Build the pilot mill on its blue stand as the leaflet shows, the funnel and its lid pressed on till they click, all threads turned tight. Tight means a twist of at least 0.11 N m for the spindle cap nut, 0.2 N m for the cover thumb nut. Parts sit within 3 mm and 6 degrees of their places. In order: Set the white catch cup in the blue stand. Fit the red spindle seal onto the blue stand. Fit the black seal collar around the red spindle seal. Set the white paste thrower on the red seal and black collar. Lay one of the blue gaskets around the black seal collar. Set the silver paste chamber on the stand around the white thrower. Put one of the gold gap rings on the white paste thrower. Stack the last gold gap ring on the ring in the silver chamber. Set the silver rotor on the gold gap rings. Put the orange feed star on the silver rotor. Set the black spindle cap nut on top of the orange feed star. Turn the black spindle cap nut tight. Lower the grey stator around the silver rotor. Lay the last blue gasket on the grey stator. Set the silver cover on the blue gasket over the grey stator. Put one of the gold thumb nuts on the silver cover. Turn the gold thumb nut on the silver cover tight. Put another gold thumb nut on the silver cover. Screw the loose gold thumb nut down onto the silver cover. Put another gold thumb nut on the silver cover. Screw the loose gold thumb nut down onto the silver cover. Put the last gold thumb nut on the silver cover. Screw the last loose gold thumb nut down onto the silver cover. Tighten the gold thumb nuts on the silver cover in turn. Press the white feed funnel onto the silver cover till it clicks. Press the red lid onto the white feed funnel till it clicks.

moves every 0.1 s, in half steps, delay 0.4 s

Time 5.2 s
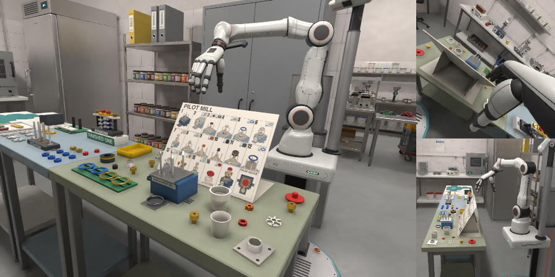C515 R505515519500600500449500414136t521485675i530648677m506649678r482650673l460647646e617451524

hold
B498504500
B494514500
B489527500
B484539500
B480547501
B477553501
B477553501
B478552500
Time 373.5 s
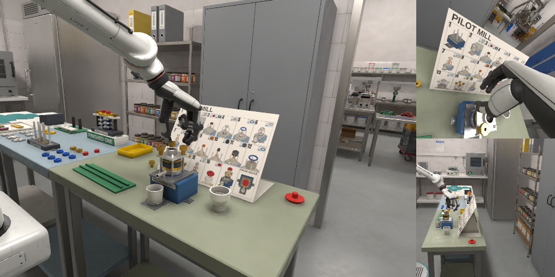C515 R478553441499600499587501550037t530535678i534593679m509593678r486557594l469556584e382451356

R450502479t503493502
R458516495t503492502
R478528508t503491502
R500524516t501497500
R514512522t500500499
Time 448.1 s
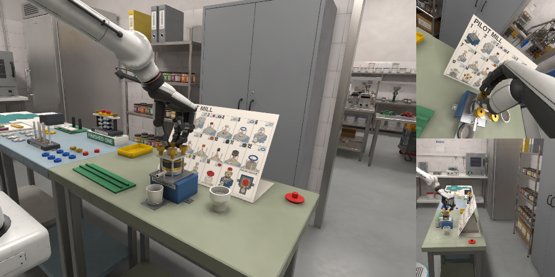C515 R472554434500600500570500571016t521548676i534585677m509585678r486557593l470556584e375451351

R500498502498538500500t505540483r500501496l500501497
R500500502498542500500r499501496l500501497
R500498500500544500500r499501496l500501497
R500498500500540500500
R502498502498532498500i496481493r500502498l500501498
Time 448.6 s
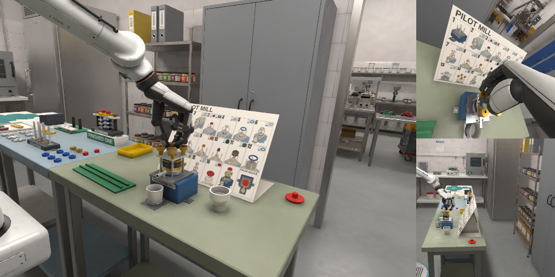C515 R472554433499600500588501548013t521550676i534585677m509584677r486557586l470557578e374451349

hold
R502498500498504500500
Rt506540482r499502499
hold
Rt503527490i498487495m499487494r500501499
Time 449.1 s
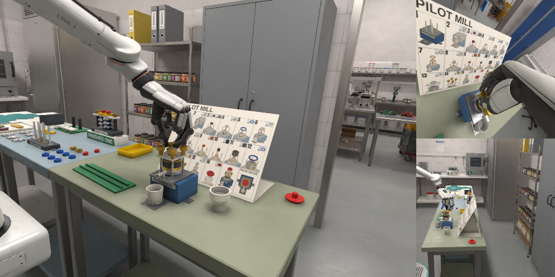C515 R472554434500600500599500513013t521549676i534585677m509584677r486559581l469559573e377451352

Rt501506498i500497499m500497499r500499500
R502498500500498500500t500499500i500501500m500501500
R500500500500494500500t500499500i500502500m500502500
R500500498500488500500t500499500i499502500m500502500
R500500498500478500500t500499500i500502500m500503500
R500500498500468500500i500502500
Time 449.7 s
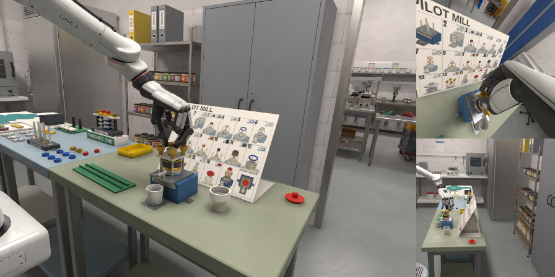C515 R472554434500600499599500511015t521548676i534585677m509584678r486560580l469560573e378451352

R500498498502460500500i500501500
R500498498502458502500t500499499i500499500
R500498496500460500500i500498500
R500498498502462500500t500499500r500499502l500499501
R500498498502464500500i500500501r501500504l500497503
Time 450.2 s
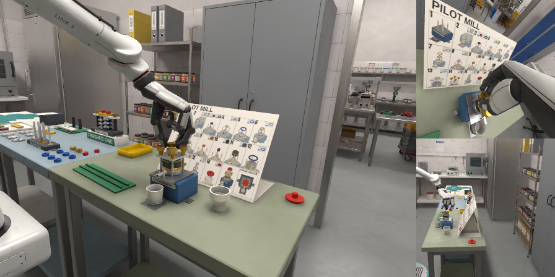C515 R472554434500600499595501531021t521545676i533589677m509588677r486560580l469559573e376451351

R500498498502466500500i500501500r501499503
R500500498502474502500r500499503l501499503
R500500498502482502500i500498500m500499500r499498510l501499510
R500500500500490500500t500503500i500496500m500496500l501499509
hold
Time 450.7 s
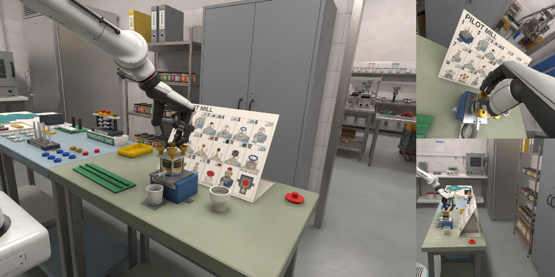C515 R472554434500600499577501564022t521544676i533588678m509588678r486559583l469557575e374451350

Ri501500500m500496500r500500502
Rt500504499i500498499m500498499
R498498498502506500500t502521494i498489497m500491496r500500497l501500497
R498498498500514500500t503530489i497485495m499487493r500500496
R500498498500522500500m499487494r500500496l501501496
R500500500500530500500t504531488i497484494m499485493r500500496l501501496
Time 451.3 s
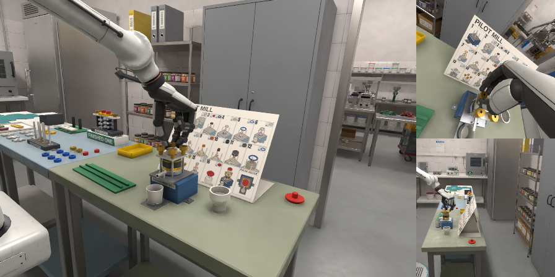C515 R472554434500600499569501573018t521546676i534586678m509585678r486557593l469556585e375451351

R500498500500536500500t504535485i496482493m500483492r500500496
R500498500500536500500t505538483i496480492m500482491r500501496l501501497
R500498500498538500500r500501496l500501497
R500498500498542500500r500501496l500501497
R500500500498544500500r500501496l500501497
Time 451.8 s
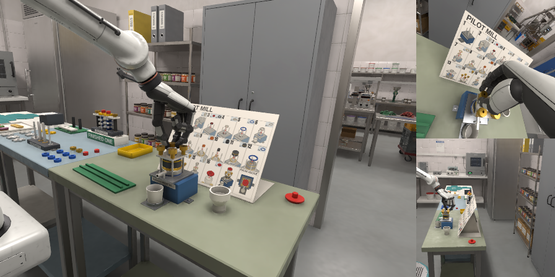C515 R472554434499600500580501561014t521549676i534584678m508584677r486557589l470556580e374451350

R500498500498540500500
R500498500498534500500r499502498l500501498
R500498500500518500500
hold
Rr500502498l500500499
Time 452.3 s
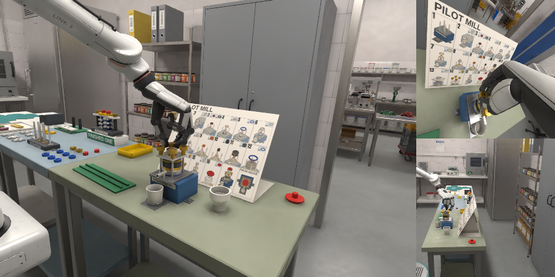C515 R472554434499600500596501526013t521549676i534584678m509584677r486558582l470558575e376451350

hold
hold
Rt503524491i498488495m499489495
Rt500504499i500498499m500498499r500499501
R500496500t500499500i500501500m500501500
Rt500499500i499502500m500501500
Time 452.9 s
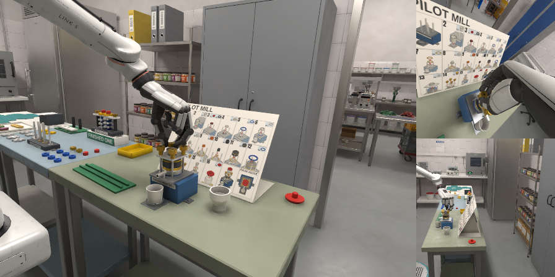C515 R472554434499600500599501511013t522549676i534584678m509584677r486561579l469559572e377451352

Rt500499500i499502500m500502500
Rt500499500i500502500m500502500
R500496498500494500500t500496499i500504500m500505499r500500501l500500502
R500488498500482500500t500493500i500505500m500507500r500497504l501497504
R498486498500470500500t500495500r500498509l501497507
R498490498500462500500t500498501m500502501r500500506l501499504
R500496498500458500500r500500504l501500502
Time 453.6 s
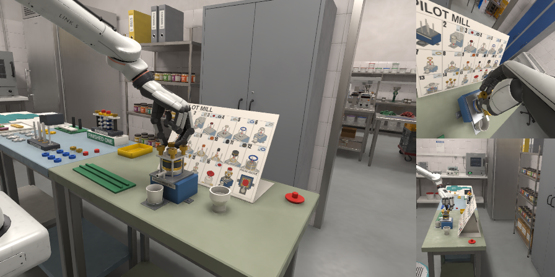C515 R472554434499600500599501511020t521546676i534587678m509587677r486560580l469559572e377451352

R502498498500458500500i500501500r500500503l501500502
R502504502502472500500
R504512508502490500500r500500503l500500502
R510512516r500500503l500500502
R518504526l500500502
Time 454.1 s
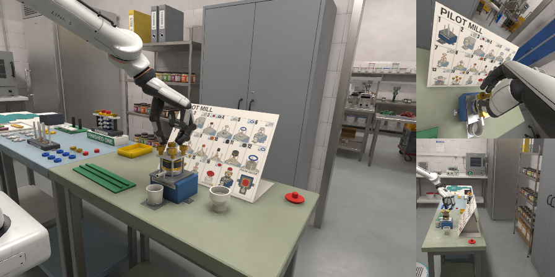C515 R472551434499600499592501539031t521540676i534592678m509593678r486558588l469557579e374451349

R522500526r500499502l500500502
R526498522l501500502
R530498510t501511498
R536496501t500516497l501499501
R538488493t497522497
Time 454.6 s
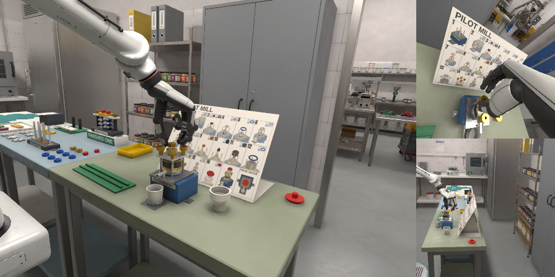C515 R474553437499600499586501551037t520535677i534593678m509593678r486558593l469556582e377451352

R538478489t493528496
R518474478t489533495
R489472464t488539493
R467492461t482533492
R464498473t477525492
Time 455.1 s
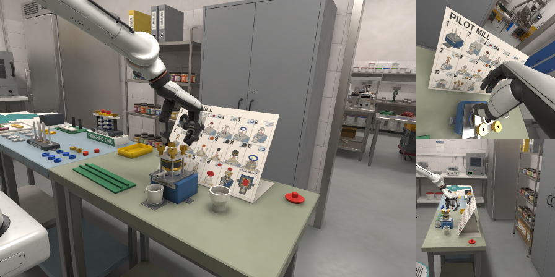C515 R479553440498600499587502550051t531520679i534593678m509593678r486557594l470555584e382451356

R476508490t474516494
R494520500t476510496
R508520516t489505497
R518518524t496502499
R526518524t500501500
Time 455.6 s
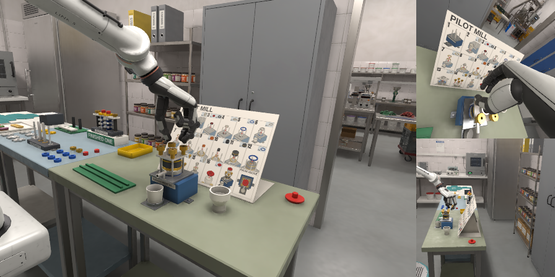C515 R474550435499600501587500549021t534550674i534593678m509593678r486557594l470555584e375451350

R528518518t505504501
R528516512t510508501
R530514504t514510500
R528504498t517508501
R524486494t518501502
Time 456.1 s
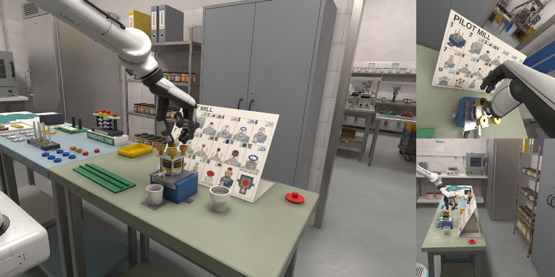C515 R474551438499600499586501550027t504545673i534593678m509593678r486557594l470555584e379451353

R502476480t510493502
R471482464t503491502
R453494465t499492501
R450504483t498495501
R466516501
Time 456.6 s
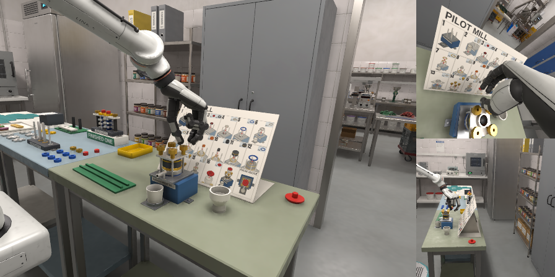C515 R483551439499600499586501551022t518550675i534593678m509593678r486557594l470555584e383451357

R486524510
R504522518
R516510526
R522500524
R524498518t501507499
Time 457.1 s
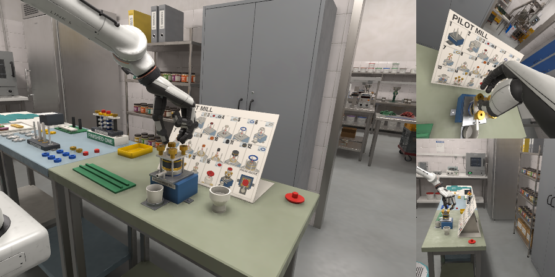C515 R473551434500600500586500551032t521540677i534593678m509593678r486557594l470555584e374451349

R528498510t500512498
R534496503t498516497
R536488493t494519496
R536476487t489519496
R526474476t485511497
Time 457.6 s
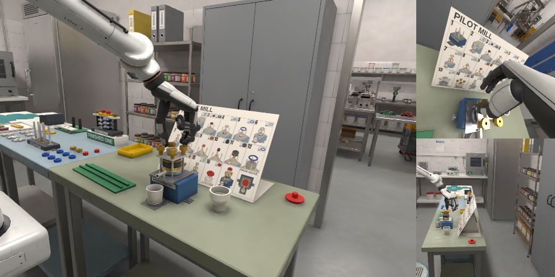C515 R476554439499600499586502550044t523528678i534593678m509593678r486557594l470555584e380451354

R508480472t493500500
R498492480t500493502
R498498492t503492502
hold
hold
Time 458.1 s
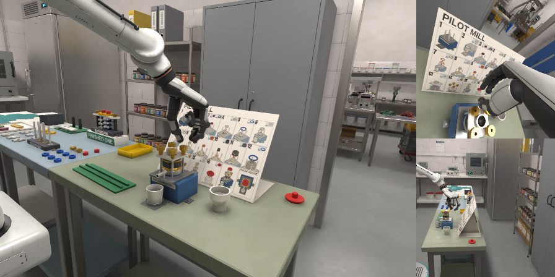C515 R483550438499600499586501550023t520548674i534593678m509593678r486557594l470555584e382451356

hold
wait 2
R498498500
hold
hold
R490498498500494500500m500499500
